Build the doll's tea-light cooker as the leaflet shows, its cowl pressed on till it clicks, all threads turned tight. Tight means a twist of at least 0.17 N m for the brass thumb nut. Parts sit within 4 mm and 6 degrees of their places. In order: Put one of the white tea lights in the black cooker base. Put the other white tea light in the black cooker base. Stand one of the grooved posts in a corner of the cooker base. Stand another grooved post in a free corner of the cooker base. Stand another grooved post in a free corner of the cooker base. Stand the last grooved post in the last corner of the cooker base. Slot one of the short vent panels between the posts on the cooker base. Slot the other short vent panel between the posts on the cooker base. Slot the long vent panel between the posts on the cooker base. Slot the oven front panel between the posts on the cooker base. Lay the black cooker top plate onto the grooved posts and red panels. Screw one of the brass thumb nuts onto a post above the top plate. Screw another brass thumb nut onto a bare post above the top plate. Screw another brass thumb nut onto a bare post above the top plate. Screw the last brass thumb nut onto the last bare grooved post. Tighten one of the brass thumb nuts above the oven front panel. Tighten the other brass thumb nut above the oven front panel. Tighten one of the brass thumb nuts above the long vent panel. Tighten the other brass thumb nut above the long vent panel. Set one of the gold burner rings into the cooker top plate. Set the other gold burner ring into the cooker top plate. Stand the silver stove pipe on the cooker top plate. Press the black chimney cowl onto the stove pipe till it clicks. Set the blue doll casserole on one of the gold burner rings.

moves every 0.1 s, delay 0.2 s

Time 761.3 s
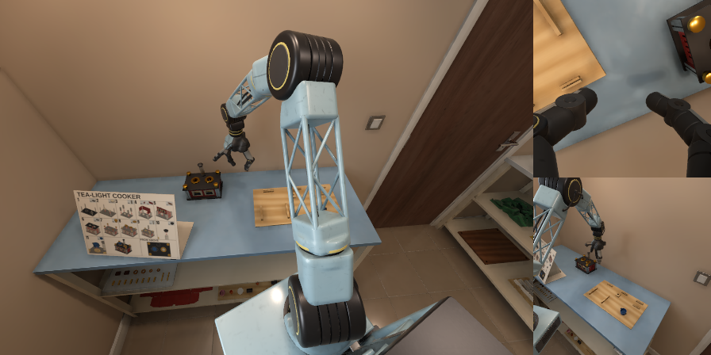C544 R470660444499600499411500545053t500461676i530624657m500537678r470624658e518527362

R567499480499515500500
R567500481499515499500
R566501481500514499500
R566501481500514499500
R567502480499514499500
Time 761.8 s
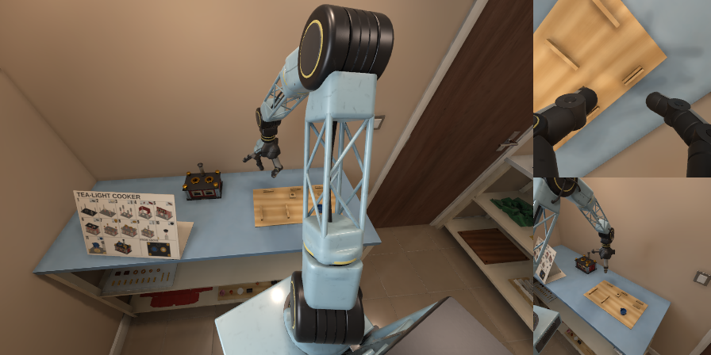C544 R501660435499600500424499565053t500461676i530624657m500537678r470624658e531517349

R566505481499514500500
R565509481500514500500
R565513481500513499500
R563520482499512499500
R560526483500511499500
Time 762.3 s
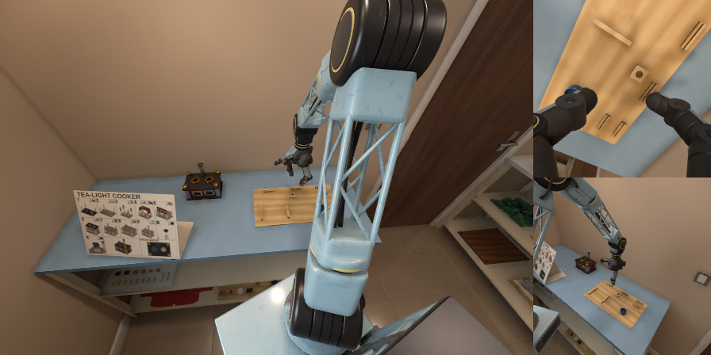C544 R539663424499600500445499584053t500461676i530624657m500537678r470624658e541513341

R552533485500510499500
R543537487500509499500
R530540491500507499500
R520540494500504499500
R511536497500502499500
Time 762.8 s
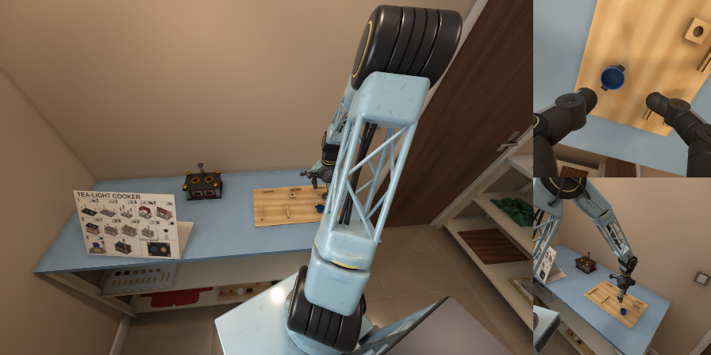C544 R566679416499600500462500592053t500461676i530624657m500537678r470624658e552517345

R506530498
R502523500
R500516500
R500508500
hold
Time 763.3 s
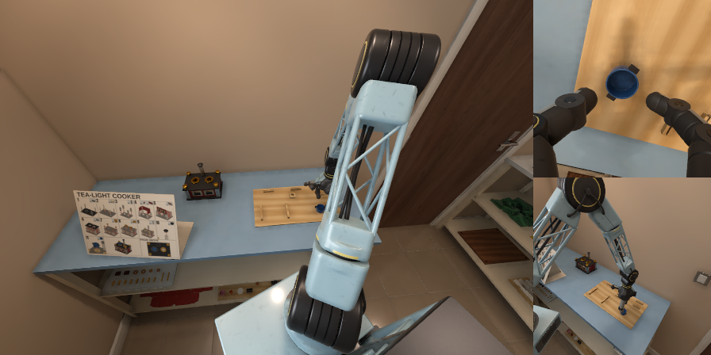C544 R571695414500600500464500593053t500461676i530624657m500537678r470624658e557525356

hold
hold
R500508500
R501516501
R501522501500499500500
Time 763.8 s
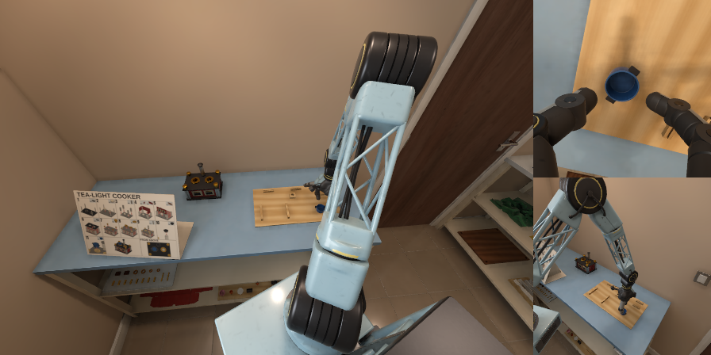C544 R571697414500600500464500593053t500461676i530624657m500537678r470624658e558526358

R500521501
R500517499
R500512500
R500506500
hold
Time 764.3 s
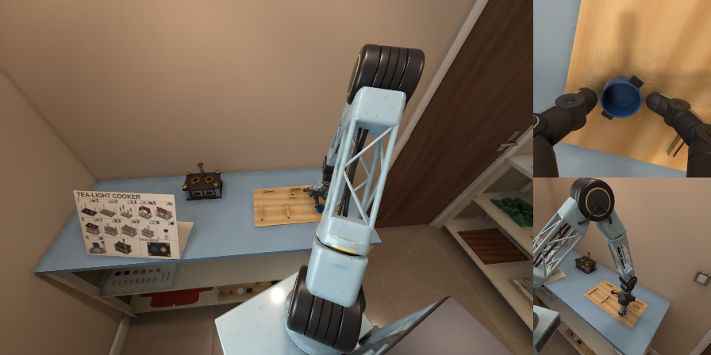C544 R571706414500600500463500593053t500461676i530624657m500537678r470624658e560532365

hold
Rt500502500m500498500
Rt500506500m500494500
hold
Rt500506500m500494500
Rt500506500m500494500
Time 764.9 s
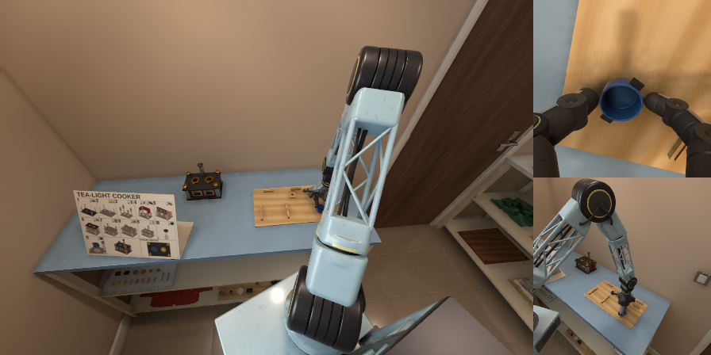C544 R571707415500600500463500593046t500464676i530624657m500533678r470624658e560533366

Rt500502499m500497499
Rt500504499i500497503m500493498r500499501
Rt500507498i500493506m500488496r500495504
Rt500508498i500493506m500487496r500491507
Rt500509498i500492506r500492506
R500499500i500492506r500492506
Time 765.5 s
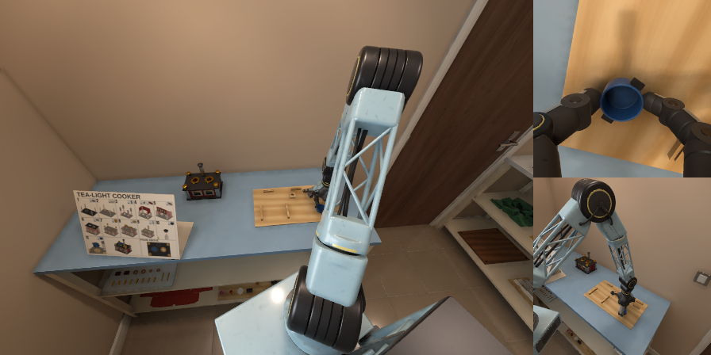C544 R571707415500600500463500593040t500467676i530622660m500530678r470622660e560533366

R500492500i500492506r500492505
R499483500i500492505r500492505
R497472500i500492505r500492505
R494464500i500493504r500492505
R486455503500499500500i500492504r500492505
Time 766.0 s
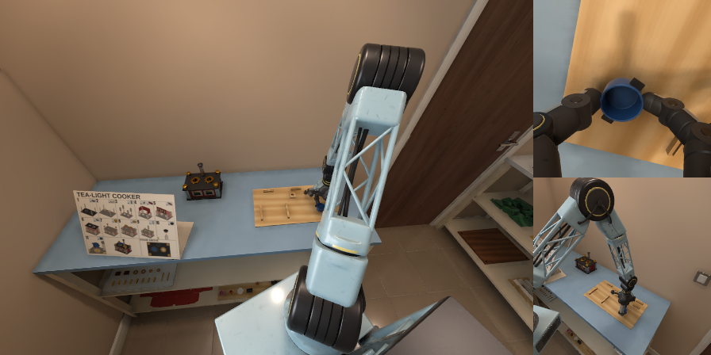C544 R571704415500600500463500593039t500467676i530610669m500530678r470608669e559531363

R476450505
R464450507500498500500i500494503r500497501
R455455509499497500500i500494502r500499500
R448462511499497501500e477485481
R443469512499497501500r500497501e479490487
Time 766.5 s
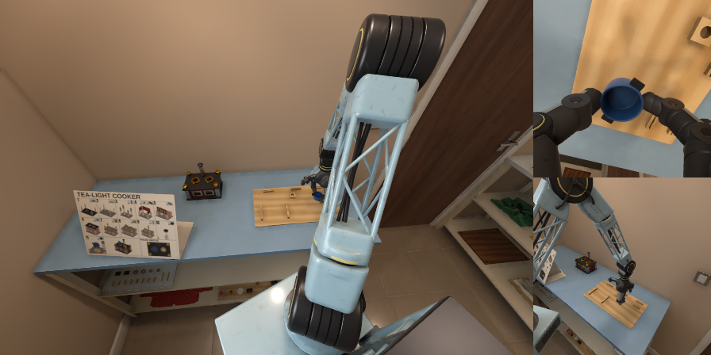C544 R564684416500600501462500593039t500467676i530600674m500530678r470599675e550518349

R439477512500497500500
R437483513500497500500
R435487514500497501500
R436490514500497501500
R436494513500496501500
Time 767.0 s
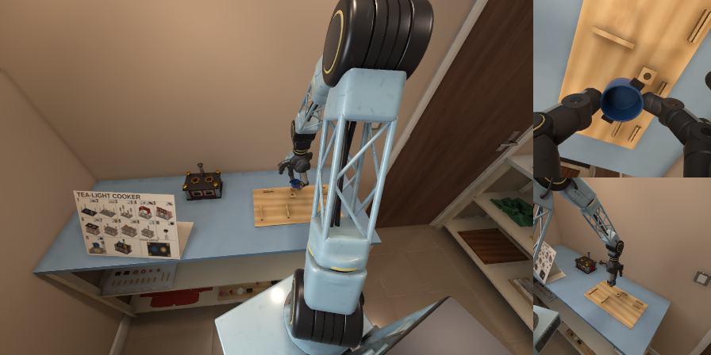C544 R535667422501600500457500590039t500467676i530594676m500530678r470595676e537513342

R434496513500496500500
R434498513500496500500
R434499514500496501500
R435499514500496501500
R435500514500497501500
